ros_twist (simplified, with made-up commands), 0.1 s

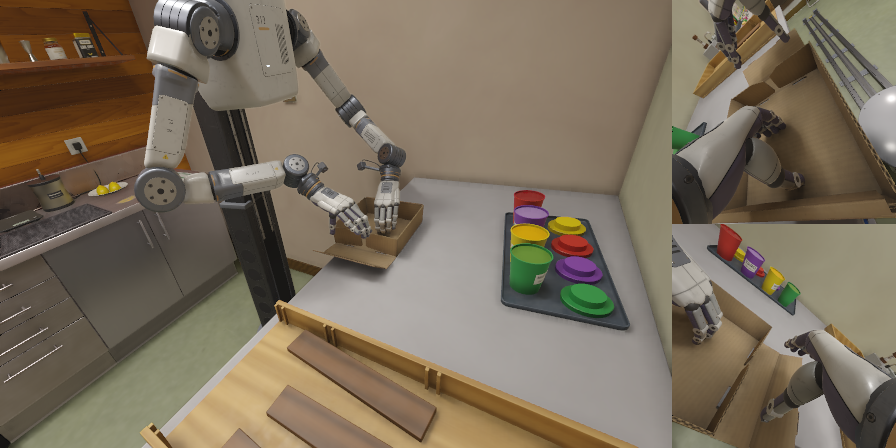R 333 -142 91, 20 -4 -98, 96 -16 21, 96, tips 15 -12 123, 21 106 124, 4 106 125, -13 107 121, -28 103 103. L 383 44 16, 1 0 -100, -1 100 0, 78, tips 16 0 125, 21 -92 125, 4 -93 124, -13 -94 121, -27 -94 107. Base. Camera 609 -816 512, -37 80 -48, 93 36 -13

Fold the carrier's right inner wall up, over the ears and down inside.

right_twist: {linear: {x: -0.103, y: -0.056, z: 0.011}, angular: {x: 0.00, y: -0.39, z: 0.00}}
right_gripper: {position: 0.083}
right_thumb: {thumb_x: 0.000, thumb_y: 0.090, thumb_z: 0.000}
right_index: {index_x: 0.000, index_y: -0.090, index_z: 0.000}
right_middle: {middle_x: 0.000, middle_y: -0.090, middle_z: 0.000}
right_ring: {ring_x: 0.000, ring_y: -0.080, ring_z: 0.000}
right_little: {little_x: 0.000, little_y: -0.070, little_z: 0.030}
left_twist: {linear: {x: 0.000, y: 0.000, z: 0.000}, angular: {x: 0.00, y: 0.00, z: 0.00}}
left_gripper: {position: 0.076}
left_thumb: {thumb_x: 0.000, thumb_y: 0.000, thumb_z: 0.000}
left_index: {index_x: 0.000, index_y: 0.000, index_z: 0.000}
left_middle: {middle_x: 0.000, middle_y: 0.000, middle_z: 0.000}
left_ring: {ring_x: 0.000, ring_y: 0.000, ring_z: 0.000}
left_little: {little_x: 0.000, little_y: 0.000, little_z: 0.000}
cmd_vel: {linear: {x: 0.000, y: 0.000}, angular: {z: 0.00}}
